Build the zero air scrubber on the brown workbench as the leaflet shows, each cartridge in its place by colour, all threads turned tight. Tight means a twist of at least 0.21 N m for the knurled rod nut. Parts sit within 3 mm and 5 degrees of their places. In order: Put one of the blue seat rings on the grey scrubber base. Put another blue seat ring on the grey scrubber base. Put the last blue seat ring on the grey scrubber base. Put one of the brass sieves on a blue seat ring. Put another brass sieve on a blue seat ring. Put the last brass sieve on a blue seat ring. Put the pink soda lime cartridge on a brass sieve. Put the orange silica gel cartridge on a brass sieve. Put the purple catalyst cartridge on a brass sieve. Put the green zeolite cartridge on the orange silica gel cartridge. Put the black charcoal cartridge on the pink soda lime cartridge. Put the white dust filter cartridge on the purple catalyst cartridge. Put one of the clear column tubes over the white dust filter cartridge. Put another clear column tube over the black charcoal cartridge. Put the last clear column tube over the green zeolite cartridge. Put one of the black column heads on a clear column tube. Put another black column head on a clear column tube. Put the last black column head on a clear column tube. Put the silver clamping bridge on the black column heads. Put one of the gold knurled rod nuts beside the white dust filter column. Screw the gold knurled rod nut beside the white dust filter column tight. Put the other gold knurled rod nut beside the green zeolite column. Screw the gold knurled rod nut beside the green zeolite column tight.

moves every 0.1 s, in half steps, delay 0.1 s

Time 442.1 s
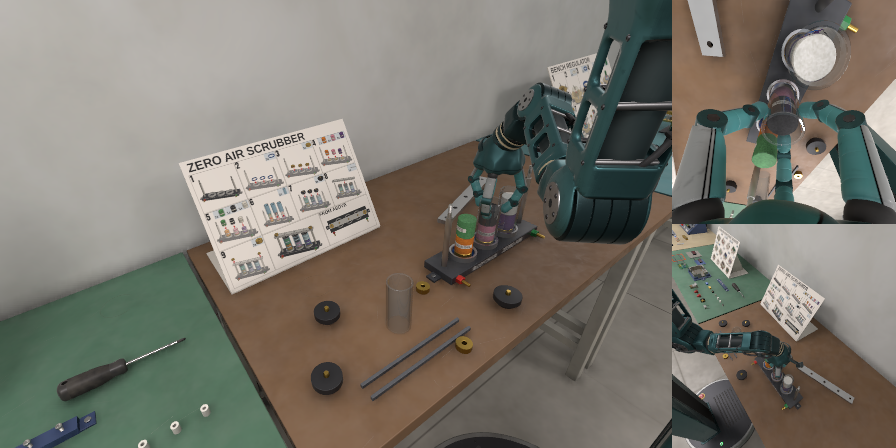C532 R579607423500600500544500410042t500470652i525514652m475515652e573560344

Rt500508498i490493496m510493496
Rt500503499i496498499m504498499
Rt500499500i501500500m499500500
R500500500t500499500i501501500
Rt500498500i501501500m499501500
Rt500498500i502501500m498501500
Rt500496500i505503500m495503500
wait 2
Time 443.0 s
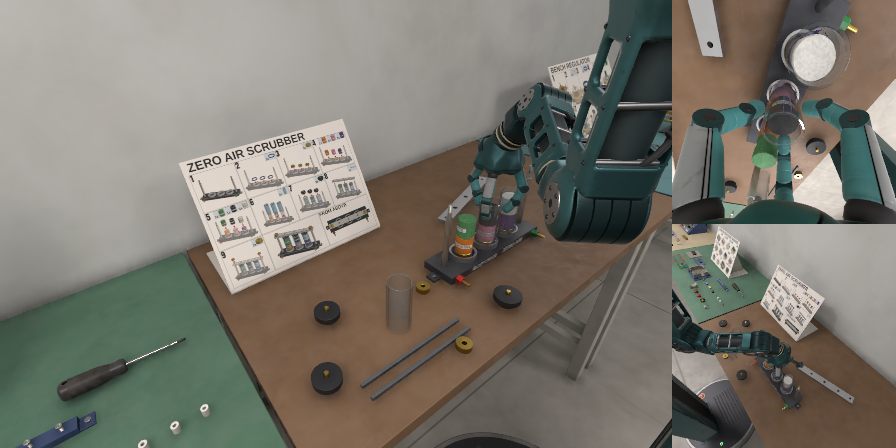C532 R579607423500600500544500410053t500465652i530517653m470517653e573560344

hold
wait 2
R500488500t500498500i501501500m499501500
R500474500
R500462500
